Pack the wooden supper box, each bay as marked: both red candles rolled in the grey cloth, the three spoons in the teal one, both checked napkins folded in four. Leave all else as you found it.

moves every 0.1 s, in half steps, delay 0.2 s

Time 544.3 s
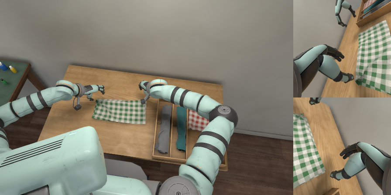C561 R505714376501600500450500587051t512507605i518571605m503571605e570642312 L445714369509599508421512440051t512492604i518429605m503429605e361667312

R482482494500476500500 L518484480498520502500
R480484494500476500500t500498500i500502500m500502500 L520484482498518504500t500502500i500498500m500498500
R480486494500476500500 L520486480498518504500
R480486496500476502500t500498500i500502500m500502500 L520486480498518504500t500502500i500498500m500498500
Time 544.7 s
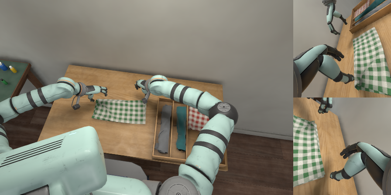C561 R501710375501600500433500574055t512505605i518573605m503573605e569639314 L449710365508600505412509454055t512495604i518427605m503427605e362663316

R478488496500476502500 L520486480498520504500
R476490494500476500500 L520488480498520502500
R474490494500476500500 L522490480498518502500
R470490495500474500500 L526492478498520502500
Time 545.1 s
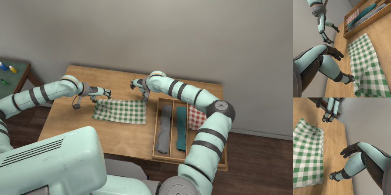C561 R496708375500600500420500560059t512504605i518575605m503575605e566639315 L453708361505600502406506467059t512496604i518425605m503425605e365661319

R464492495500472500500 L528492476500520502500
R462492495500472500500 L530490477500520502500
R460492494500472500500 L530492475500520502500
R460492494500472502500 L530492477500520504500
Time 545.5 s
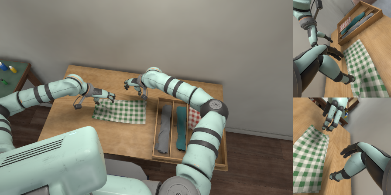C561 R489706374500600500410500543059t512504605i518575605m503575605e561643318 L459707356504600501402504481059t512496604i518424605m503424605e369661322

R462494495500472502500 L528492478500520502500
R464494497500474500500 L526492480500520502500
R470494497500474500500 L522494482500518502500
R478494496502474500500e465506509 L515494487500518502500
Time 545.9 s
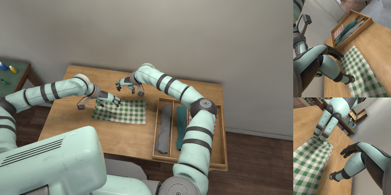C561 R480706373500600499402500522059t512504605i518575605m503575605e552647321 L465705352502600500400502497059t512496604i518424605m503424605e374661325

R488496495502484500500 L509496491
hold
L502498498500500500500
R502496498
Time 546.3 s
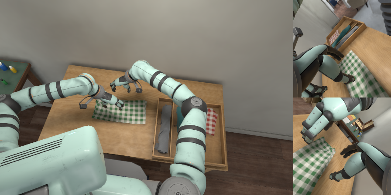C561 R476705373500600500400500507059t512504605i518575605m503576605e548647322 L467705350501600500400501507059t512496604i518424605m503424605e376660327

L500498498
R500508498e498532500 L500508498e502508504
R500524498498500500500e498566498 L500524498e501520510
R502542498e500582500 L500540498e499534512
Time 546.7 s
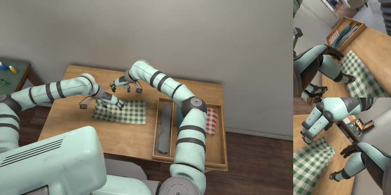C561 R476705373500600500400500507059t512504605i518575605m503576605e548650322 L468705350501600500400501507059t512496604i518424605m503424605e377661327

R502550500e500584500 L502548500498500500500e499542512
R500550498e500580500 L502548498e501544512
R500542498e504566502 L500540496e499540512
R500534496e505558507 L500534496e497536514
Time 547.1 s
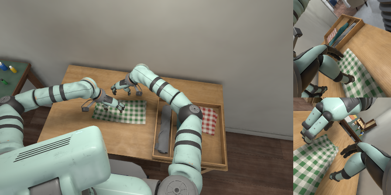C561 R476714373500600499400500507059t512504605i518575605m503576605e548664321 L468714350501600499400501507059t512496604i518424605m503424605e376667329

R502532496e505558507 L500532498502500500500e497536514
R500524498e507554509 L500524498e497530516
R500508498502500500500e505536507 Le497516514
R500496498e502516502
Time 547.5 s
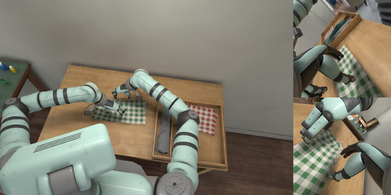C561 R476724373500600499400500507059t512504605i518575605m503576605e550678322 L468724350501600499400501507059t512496604i518424605m503424605e375676331

hold
hold
hold
R496510498t500499500i500501500m500501500 L504510496t500501500
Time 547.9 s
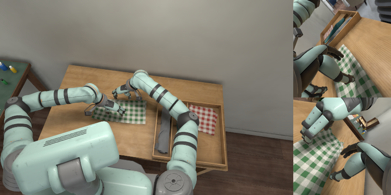C561 R476725374500600500400500507059t512504605i518575605m503576605e551682323 L468725350501600500400501507059t512496604i518424605m503424605e374678333

R490520499t500497500i500503500m500503500 L510520497t500503500i500498500m500498500
R488524499500498502500t500496500i500503500 L512526497t500504500i500497500m500496500
R486528497 L510528495502498500500t500502500i500498500m500498500
R488528497500498500500t500497500i500503500m500503500 L511528493t500503500i500497500m500497500
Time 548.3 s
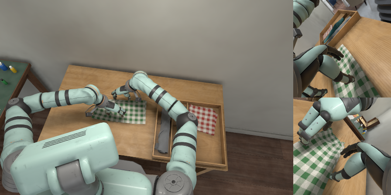C561 R474728374500600500400500507062t512502605i518577605m503577605e549685323 L469728349501600500400501507061t512498604i518424605m503424605e376680333

R490524497 L509526495500498500500i500497500
R496522498 L504522496m500498500
R500520496 L500518498
R502516498 L500516498
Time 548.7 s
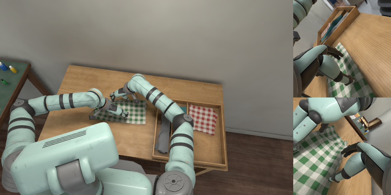C561 R472734373499600499400499506069t512499605i518580605m503580605e546688322 L471734349501600500400501506068t512501604i518420606m503420605e378684332

R500514498 L500516498
R500514496 L500514498
R500512496 L500512498
R500508498 L502510498
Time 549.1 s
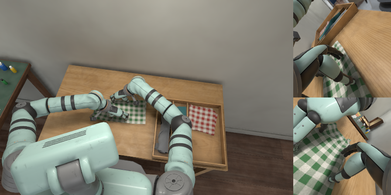C561 R472739373499600500400499506070t512498605i518581605m503580605e545690321 L471739349501600500400501506069t512502604i518419606m503420605e378687331

R500506498 L502506498
L500504498
Rt501500500 Lm500499501
hold
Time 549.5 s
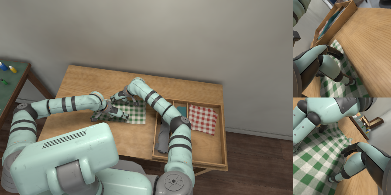C561 R472740373499600500400499506070t512498605i518581605m503580605e544690321 L471740349501600500400501506069t512502604i518419606m503420605e378688331

Lt501500501m501498501
R502504498t501502500i500498500m501499501 Lt501498501i500502500m500501501
Rt501507501i499495501m500497501 L500504498500500502500t501493500m500502500
Rt501514501i499491501m500495500 Lt501486501i500507501m500505500
Rt501518501i499489501m500493500 Lt501477500i500512501m500508500
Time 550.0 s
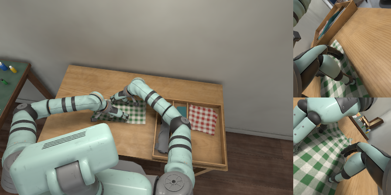C561 R472740373499600500400499506068t512499604i518579605m503580605e544690321 L471740349501600500400501506068t512501605i518421606m503421605e378687331

Rt501518500i500490500m500493500 Lt502473498i500516500m500510500
Rt501521498i500488499m500492500
Rt501515498 Lt502485497i500511498m500508499
Ri500491498m500491499 Lt501493498i500510498m500511499
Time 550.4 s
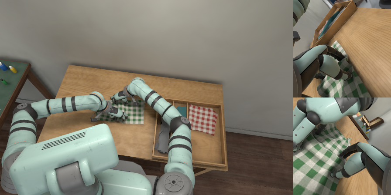C561 R472740373499600500400499506048t512511605i517569606m503573605e544690321 L471740348501600500400500506039t512482605i518432606m503429605e379687331

Rt500505499i500493499m500492500 Lt500499500i500508499
Rt500498500i500498500m500496500 Lt499505501i500502500m500502500
Rt500490501i500507501m500504501 Lt499514502i500492501m500493501
Rt500484501i500512501m500509501 Lt499520502i500488501m500488501
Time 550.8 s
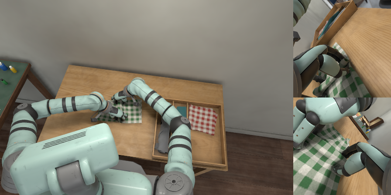C561 R472740373499600500400499506026t513523603i517560605m503563604e544690321 L471740349501600500400501506020t514473603i518440604m503439604e379688331

Rt500484501i500513501m500510501 Lt499520501i500487501m500489501
Rt500485500i500511500m500508501 Lt499518500i500489500m500491500
Rt500489499i501508499m500506500 Lt500515499i500493499
Rt500491499 Lt500512499i500495499
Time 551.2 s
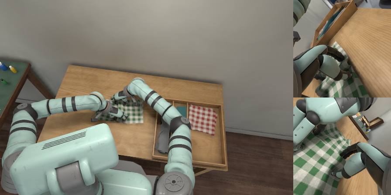C561 R472740373499600500400499506051t513508604i517572606m503572605e544690321 L471740348501600500400501506050t513491604i518428606m503428605e379687331

Rt500499500i501500500m500501501 Lt500502500i500501500m500501501
Rt500506501i500496501m500499501 Lt501489501i500507501m500503501
Rt501519500i499488500m500495500 Lt501475499i500515500m500507500
Rt502529497i499482499m500491499 Lt502466495i500520498m500510499
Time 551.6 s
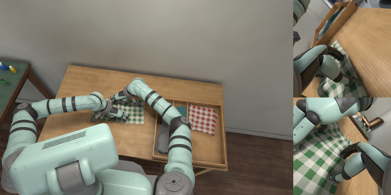C561 R472740373499600500400499506058t513503604i518575605m503572605e544690321 L471740349501600500400501506058t512498604i517427605m503426605e379687331

Rt502532494i499481498m500489499 Lt502468493i500519497m500511498
Rt502525494i500484497m500488499 Lt502481495i500514497m500511499
Rt500509497i500491498m500491499 Lt500497500i500506499
Rt499498501i500496499m500494500 Lt499505503i500502501m500505501
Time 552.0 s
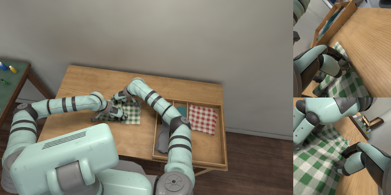C561 R472740373499600500400499506012t514534600i517556604m503561604e544690321 L471741349501600500400501506008t514464599i517447603m503439603e379688331

Rt499494503i500500501m500498501 Lt499507503i500499501m500501501
Rt499488504i500506502m500504502 Lt499512503i500493502m500496502
Rt499482504i500512502m500509502 Lt499518503i500487502m500491502
Rt499482503i500514502m500510502 Lt499518503i500485502m500490502
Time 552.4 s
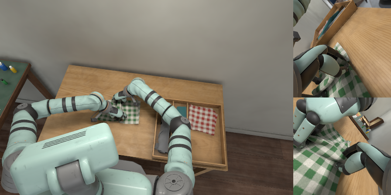C561 R472740373499600500400499506010t514532601i517552603m503556603e544691321 L471740349501600500400501506009t513469602i517449603m503443604e379688331

Rt499483501i500513501m500510501 Lt500517501i500486501m500491501
Rt500486500i500510500m500508501 Lt500514501i500490501m500493501
Rt500488500 Lt500512500i501493500
Rt500491500m501505501 Lt500509500m500496500
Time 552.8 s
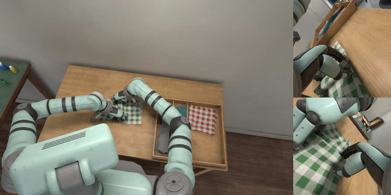C561 R472740373499600500400499506040t512514604i518567605m503566605e544690321 L471740348501600500400501506040t513486604i517433605m503434605e379687331

Rt500504500i500499500m500501500 Lt500499500i500498500m500499500
Rt501517499i500491500m500497500 Lt501486499i500507500m500503500
Rt502528495i500484498m500493499 Lt502475496i499515498m500507499
Rt503533491i500480496m500490498 Lt503466491i499521496m500511498
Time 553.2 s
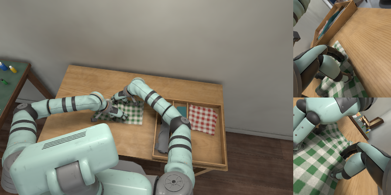C561 R472740373499600500400499506043t512511604i518568605m503567605e544690321 L471740349501600500400501506045t512490604i518431605m503432605e379687331

Rt503525492i500483496m500490498 Lt503473491i499518496m500510498
Rt501509498i500492499m500494500 Lt501487496i500510498m500508499
Rt499497503i500499501 Lt499502503i500502501m500503501
Rt499495503i500500501m500499501 Lt499505503i500500501
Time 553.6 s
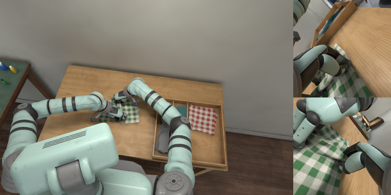C561 R472741373499600500400499506003t515539599i518552603m503556603e544691321 L471741349501600500400501506001t515460598i517448602m503444603e379688331

Rt499490503i500504501m500502501 Lt499511504i500496501m500498501
Rt499484504i500508502m500504502 Lt499517504i501492502m500495502
Rt499484503i500509502m500505502 Lt499517504i501491502
Rt499487502i500509502m500505502 Lt499514502i501490502m500494502
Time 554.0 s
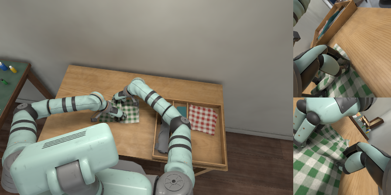C561 R472740373499600500400499506012t513530602i518553604m503556604e544690321 L471740349501600500400501506011t514469602i517447603m503444604e378688331

Rt499489501i500507501m500504501 Lt499512501i501492501m500495501
Rt500490501i500506501m500504501 Lt500510501i500494501m500496501
Lt500508501i500495501
Rt500494501 Lt500506501m500497501
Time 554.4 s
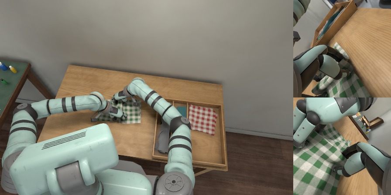C561 R472740373499600500400499506029t512519604i518560605m503560605e544690321 L471740348501600500400501506029t513482604i518439605m503439605e379687331

Rm500502501
hold
Lt500497500i500502500m500501500
Rt501498500m500501501 Lt501491499i500506499m500503499
Rt500505500i500494500m500495500 Lt501482496i500511497m500506498
L500504500t503473492i499517495m500509497
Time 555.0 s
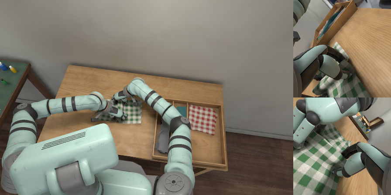C561 R472740373499600500400499506034t512516605i518562606m503562605e544690321 L471740348501600500400501506031t512483604i518439605m503439605e379687331

Rt500505500i500494500m500495500 Lt503474491i499517495m500509498
Rt500506500i500493500m500495500 Li499512496m500508498
R502504498t500506500i500493500m500495500 Lt501488495i500510497m500506499
Rt500506500i500493500m500495500 Lt502487494i500511496m500505499
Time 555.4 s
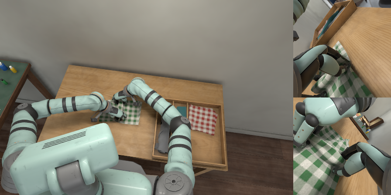C561 R472740373499600500400499506025t512519605i518556606m503556605e544690321 L471741349501600500400501506000t514463600i517452602m503449602e379688331

Rt500506500i500493500m500495500 Lt502486494i500512496m500505499
Rt500506499i500493499m500495500 Lt502485493i499513495m500506499
Rt500506499i500492499m500495500 Lt502484493i499514495
Rt500506500i500493499m500495500 Lt502483492i500515494m501507498
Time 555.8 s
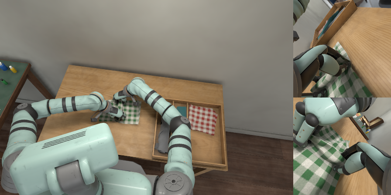C561 R471740373499600500400499506011t512525605i518548606m503550605e544690321 L471740349501600500400501506000t514463601i517452603m503451603e379688331

Ri500494499m500495500
Rt500504500i500495499m500495500 Lt502482491i500516493m501507497
Rt500506500i500495499m500495500
Rt500502500m500495500 Lm500507497
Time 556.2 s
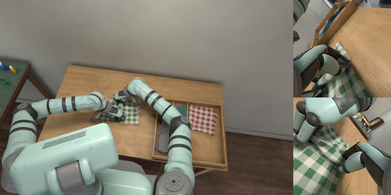C561 R472740373499600500400499506002t512529605i518542606m503544605e544690321 L471740349501600500400501506000t515463601i518452604m504452604e379688331

Rm500494500
Rt501512496i498492497m501496498
R504506498t502524491i497486493m501494496
Rt504533485i496480489m501491494
Rt504534483i496479488m501490494
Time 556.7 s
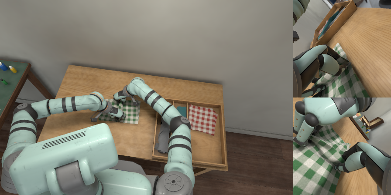C561 R471740373499600500400499506000t512528606i518541605m503541606e544690321 L471740349501600500400501506000t513463601i514452604m504453604e379688331

Rm500489494
hold
L500500500i503517493
R502504498
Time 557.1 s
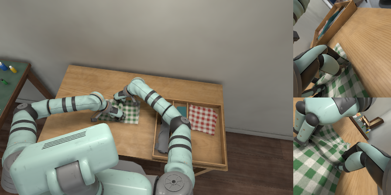C561 R472740373499600500400499506000t512530605i519541605m504542606e544690321 L471740349501600500400501506000t513463601i514451604m504453604e379688331

hold
Lt503481491
R502502498
hold
L500498498m500507497
Lt503481490i503518493
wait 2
Lt503480490i503518492m501507497
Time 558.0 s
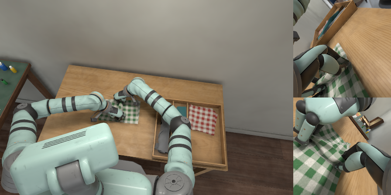C561 R472740373499600500400499506000t513530605i519541605m505542606e544690321 L471740349501600500400501506000t513463602i513452605m503453604e378687331

Lm501508497
Li502519492
Lt501479489
Lm500509496
Lt501478489
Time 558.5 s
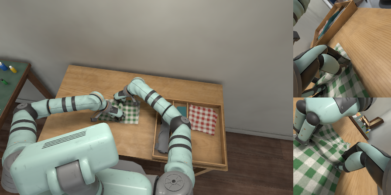C561 R472740373499600500400499506000t513530605i519541605m505542606e544690321 L471740349501600500400501506000t515463602i517452605m503454605e378687331

R502500498 L500498500i499520491
R502496498 L500494500
R502490498 L500490498
R502484496 L500484498t501477488
R500480496 L500480496m502508496
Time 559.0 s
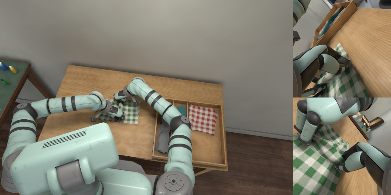C561 R472739374499600500400499506000t512530605i519541605m505542606e545690321 L471739349501600500400501506000t515463603i517451606m502455605e378687331

R500478498 L500480496i499521490
R502476498 L502476498
R504472498 L504472498500502500500i499521490m500509495
R506466499500502500500 L504466496
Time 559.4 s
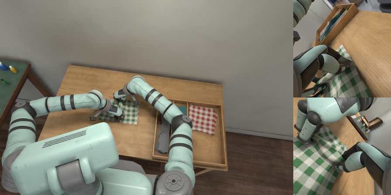C561 R472735373499600500400499506000t512530605i519541605m505542606e546688322 L471735349501600500400501506000t517463603i519451606m505454605e378684332

R508460497 L506460497500502500500
R510454497500502500500 L510454497
R512448495500502500500 L512450495500502500500
R516446495500502500500 L512446497
